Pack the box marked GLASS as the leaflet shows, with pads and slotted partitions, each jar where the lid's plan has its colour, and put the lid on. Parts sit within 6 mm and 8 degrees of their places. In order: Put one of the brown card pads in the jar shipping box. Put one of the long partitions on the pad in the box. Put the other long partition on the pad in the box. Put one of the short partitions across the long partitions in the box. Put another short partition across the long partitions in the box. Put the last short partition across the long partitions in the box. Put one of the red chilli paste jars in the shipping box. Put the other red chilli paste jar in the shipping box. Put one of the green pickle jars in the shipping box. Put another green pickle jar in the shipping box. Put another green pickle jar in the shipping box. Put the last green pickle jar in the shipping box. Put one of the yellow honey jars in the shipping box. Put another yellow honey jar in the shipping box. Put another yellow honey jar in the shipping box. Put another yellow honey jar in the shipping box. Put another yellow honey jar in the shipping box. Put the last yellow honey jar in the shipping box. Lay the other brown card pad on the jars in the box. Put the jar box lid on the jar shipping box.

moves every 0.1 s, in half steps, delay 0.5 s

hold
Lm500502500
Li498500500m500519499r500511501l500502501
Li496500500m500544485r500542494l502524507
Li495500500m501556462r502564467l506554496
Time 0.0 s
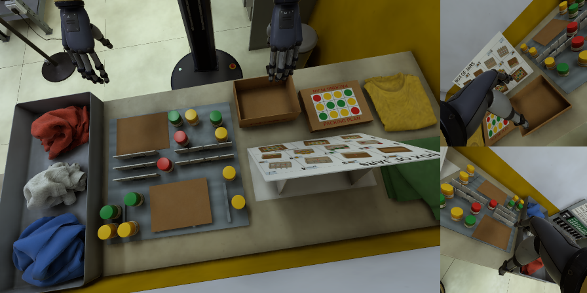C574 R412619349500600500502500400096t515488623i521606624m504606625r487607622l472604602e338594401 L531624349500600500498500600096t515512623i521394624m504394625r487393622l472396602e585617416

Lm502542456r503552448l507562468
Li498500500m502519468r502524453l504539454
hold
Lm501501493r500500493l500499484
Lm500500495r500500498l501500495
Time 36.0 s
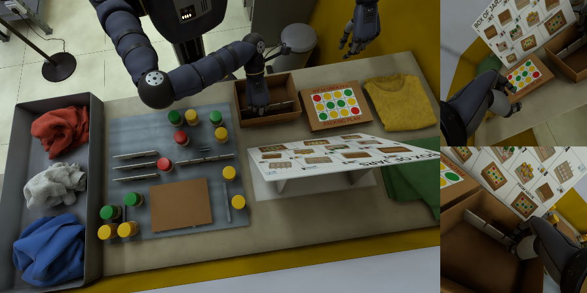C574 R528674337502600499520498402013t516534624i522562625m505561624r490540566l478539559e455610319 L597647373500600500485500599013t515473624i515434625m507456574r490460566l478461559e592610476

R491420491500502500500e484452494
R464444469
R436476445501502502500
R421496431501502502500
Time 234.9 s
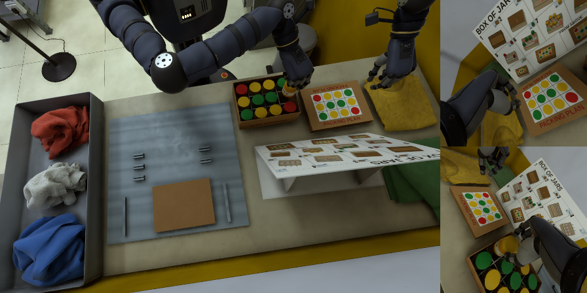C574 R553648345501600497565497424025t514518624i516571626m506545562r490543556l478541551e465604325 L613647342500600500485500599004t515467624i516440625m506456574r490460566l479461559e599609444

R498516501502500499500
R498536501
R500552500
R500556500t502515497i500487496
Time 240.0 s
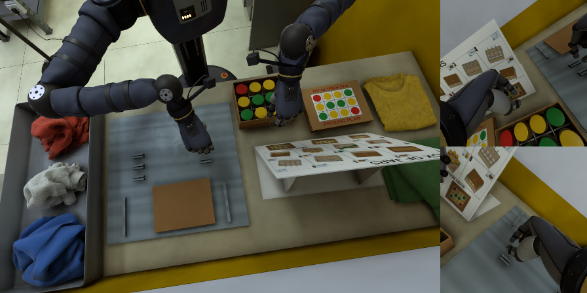C574 R476657293517599503535497406004t515533624i516560625m506544574r490540566l479539560e377614319 L524647310484599498485499599004t515467624i516440625m506456574r490460566l479461559e582607395

R407500438504512495500 L432522415498500504500
R409500437504512495500 L432522415496500505500
R410510439502512496500 L436532418497500507500
R416520444502512496500 L443542423497500507500
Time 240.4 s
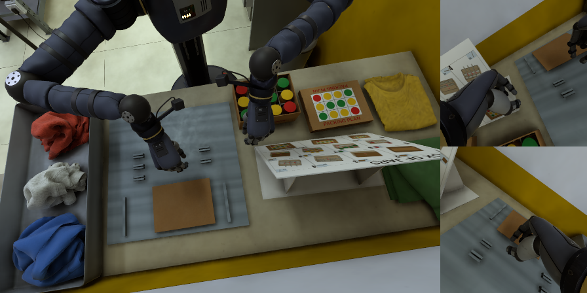C574 R456658279520598504527498404004t515533624i516560625m506544574r490540566l479539560e363613329 L506651294480598498485499599004t515467624i516440625m506456574r490460566l479461559e567608380

R442548460500508497500 L460564447
R468570479 L480578472
R490566493500502500500 L496568488
R500546500 L502548496
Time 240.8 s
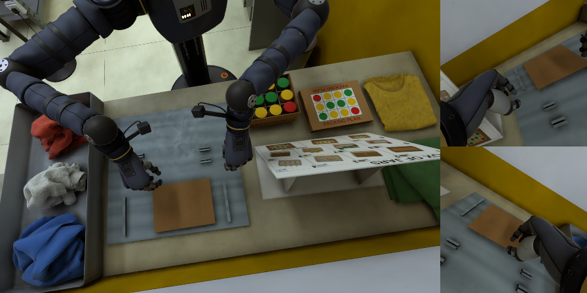C574 R436658265524597504519500402004t515533624i516560625m506544574r490540566l479539560e355612337 L491656276476597498486499599004t515467624i516440625m506456574r490460566l479461559e547612368

R501522502 L503524500
hold
hold
hold
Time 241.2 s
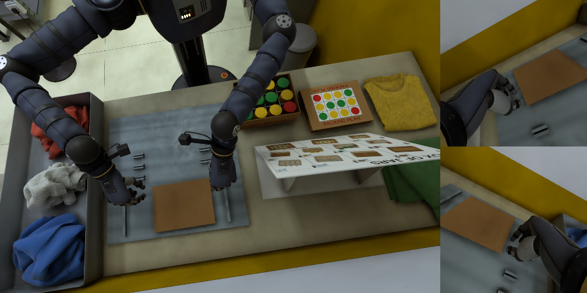C574 R427671260526597504515501401004t515533624i516560625m506544574r490540566l479539560e354614338 L484670268474597497486499599004t515467624i516440625m506456575r490460566l479461559e534620364

hold
R500500500
R500502500 L500502500
R502516499 L502516499
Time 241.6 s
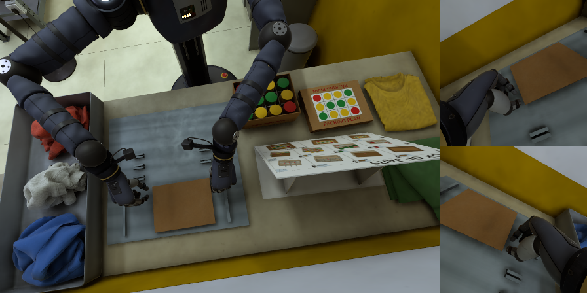C574 R427674260526597504515500401004t515533624i516560625m506544574r490540566l479539560e354614338 L485673268474597497486500599004t515467624i516440625m506456574r490460566l479461559e534622365

R502528499 L502530499
R506526501 L497526500
R508514501 L492516499
R511504502 L489506498
R512500504 L487500499
hold
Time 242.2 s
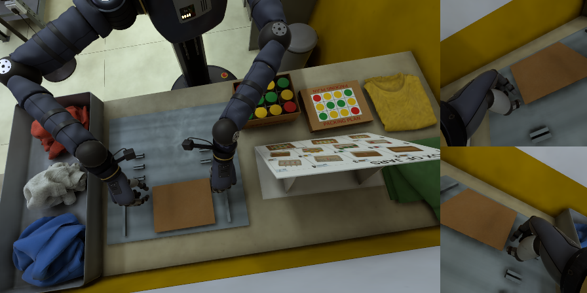C574 R427677259526597504514500401004t515533624i516560625m506544574r490540566l479539560e354615338 L485677268474597497486500599004t515467624i516440625m506456575r490460566l479461559e533624365

Rt501500500 Lt501496499i500502499
Rt502500500 Lt502491498i501507498m500501497r500500498l500500498
R506498501 Lt502487496i502512496m500500497r500500497
Lt502486495i502513495m500500497l501500497
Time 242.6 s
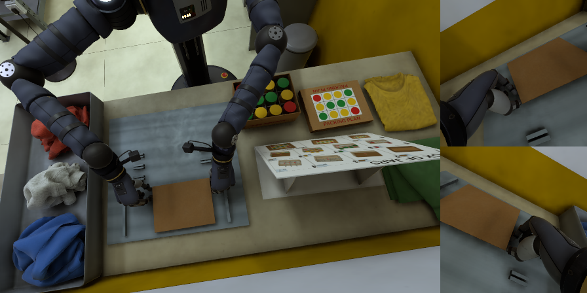C574 R429679260526597504514500401004t514533624i515560626m506544574r490540566l479539560e355616337 L483679268474597497485500599004t514467624i516440625m506456575r490460566l479461559e531625364

Lt502492497i502508497m500500497r500500497
Rt503500500i500499500 Lt501496499i500504499m500500497r500500497l501499498
Lt501498499i500503499m500500497l501500498
R506496501 L493496500t501500500i500502500m500500497r500500497l500500498
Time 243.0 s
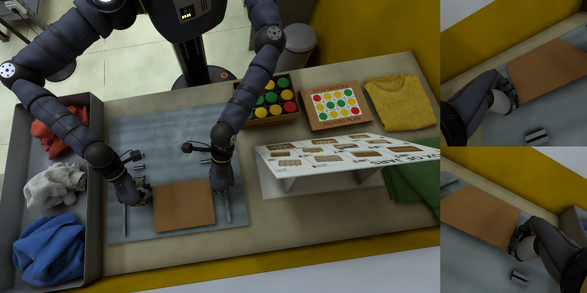C574 R429679260525597504514500401004t514534624i515561626m506544574r490540566l479539560e355616337 L483679268475597497485500599000t514462623i516442624m506456573r490460565l479461559e531625364

R506484501 L493482500t501502501i500500501m500500497l500500498
R507464503t504500500 L494462502t501503501i500498501m500500497r500499498e507472495
R507438503 L494438502t501504501l500499499
R508418504e494478502 L493420505i499497500m500500501r499499501l500499501
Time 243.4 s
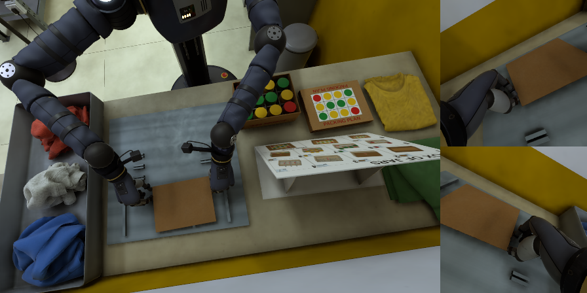C574 R429679260525597504514500401004t514533624i515560626m506544574r490540566l479539560e355616337 L483679268475597497485500599000t515458622i517446623m506456569r490460561l479460555e531625364

R510404515 L496406515t500504501i499497501m500500503r499499502l500500502
R515404531i500500499 L502406530m500501504r500500503
R526434560503498500500 L512432558503500500500i500498501r500500503l501501502
R534466586506498501500t504500501 L521466585506502501500t501503501m500500503l501501502
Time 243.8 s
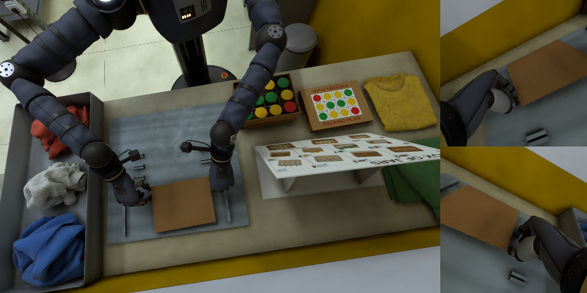C574 R429672260525597504514500401004t514533624i515560626m506544574r490540566l479539560e355615337 L483672267475597496485500599000t515460623i516445624m506456566r491459559l479460553e532620364

R539486600506500501500t503500500 L526488599505502504500i500499500r500500502
R540492601506500501500t502506499i501495499m500500499r500500499l500500499 L527494601505502504500m500500502l500500501e589492542
R539496603507500500500t502511496i502490497m500500497r500500497l500500497 L526496602507502503500r500500501l500500501e579490545
R539496603t502513496i502488496l501500497 L526496602508502501500m500500501r500500501e572496547
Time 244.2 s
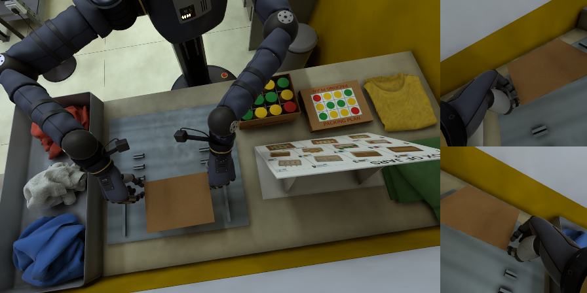C574 R431654266525597504514501401004t514533624i516560625m506544574r490540566l479539560e352611340 L486654274475597497484500599000t514463623i516442625m506457569r490459562l479460556e542611366

R540496601506498501500m500500497r500500497 L527498601507504503500l500500501e566496551
R545496601507498500500t501504499i501496499m500500497r500500497l501501497 L534498599507504503500m500500501
R556496595507500500500t501502499i500497499m500500497 L543496592508502504500r500500501
R567496587506500501500t501501500i500499500m500500497r500500497 L553496585508502504500
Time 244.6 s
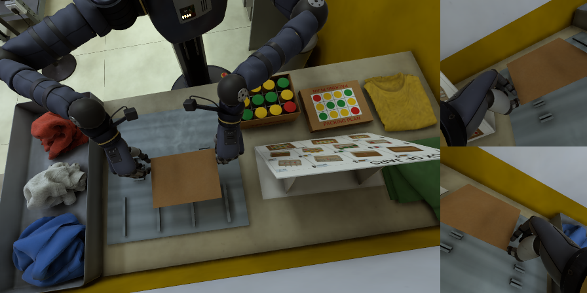C574 R438652288524597508513505401000t514536624i516558624m506544573r490540565l479539559e350610343 L493652295474597500485496599000t514464623i516441625m506457572r490459563l479461557e561610375

R579496576506498501500t501499501i500500501m500500497r500500497l500500498 L566498576507504503500
R589496567507498500500t501497501i500502501m500500497r500501498l500501498e597496412 L576498566508504501500i500499500e557496580
R597496556507500500500t501496501i500502501l500501499e617492409 L584498556508502501500e551496582
R601496549507500500500i500503501m500500501r499501501l500500501e630492417 L588496545507502503500
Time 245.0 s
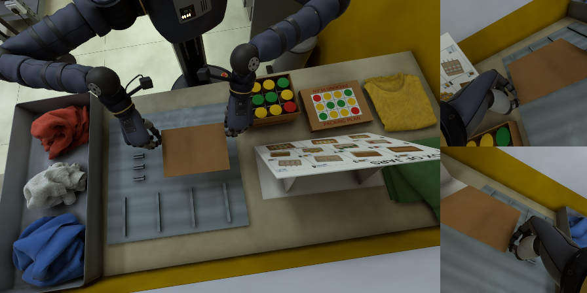C574 R447652309524596512513509401000t515541622i517553623m506544569r490540561l479540555e352610340 L502652316473596504485492599000t514464623i516441625m506457573r490459564l478461558e576610387

R603498542506500501500t501496501m500499502r500501502l500499502e638494431 L592498540505502504500t502500500i500502500e522498545
R605498541506498501500i500503500m500499503r500500503l500499503e641492446 L593496537505502504500t502498499i501504499m500500498r500500498l501500499e534504582
R605496541506498501500t501497501i500502500m500500503r500500503e636494460 L594496539505502504500t502497499m500500497r500500497l501500497e529500582
R604494539504500499500m500500503l501500502e635494475 L592496540504502502500t502499500m500500497
